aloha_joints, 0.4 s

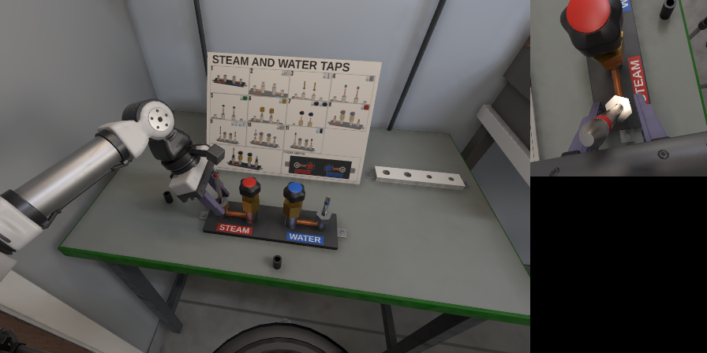R joints -96 96 84 117 58 82 67, 591 162 66, 1 -43 -90, -100 -4 0, 39. Torso joints 572. Base. Head 8 46. Camera 250 12 515, 69 10 -72, 15 -99 0
[-1.667, 1.678, 1.462, 2.037, 1.012, 1.439, 1.174, 0.35, 0.572, 0.000, 0.000, 0.000, 0.148, 0.801]

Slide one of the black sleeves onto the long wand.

[-1.654, 1.768, 1.307, 1.967, 0.871, 1.550, 1.143, 0.35, 0.572, 0.000, 0.000, 0.000, 0.148, 0.801]
